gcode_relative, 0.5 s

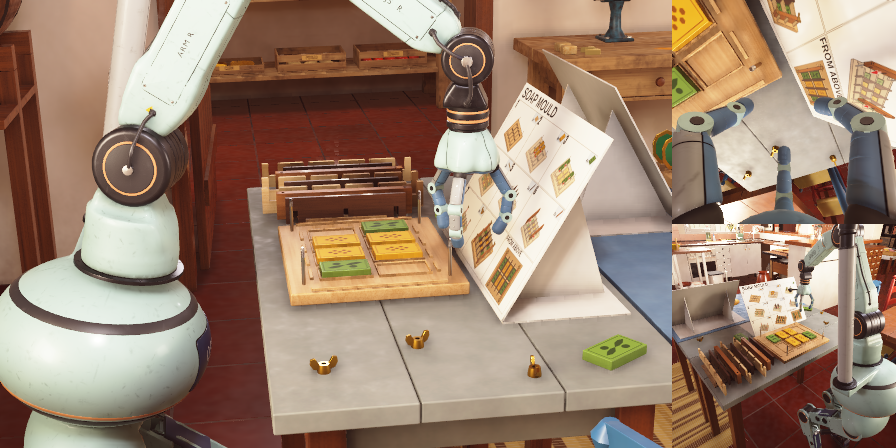R 432 -97 123, 0 1 -100, 54 -84 0, 78, tips 0 -47 147, 40 23 147, -41 24 147. Base. Camera 106 -1562 622, 9 95 -31, 99 -10 -3

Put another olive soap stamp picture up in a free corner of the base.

G91 G1 X0.0 Y0.0 Z0.0 A0.0 B0.0 C0.0 S77.6
M100 (base) 0.0 -48.8 -0.1
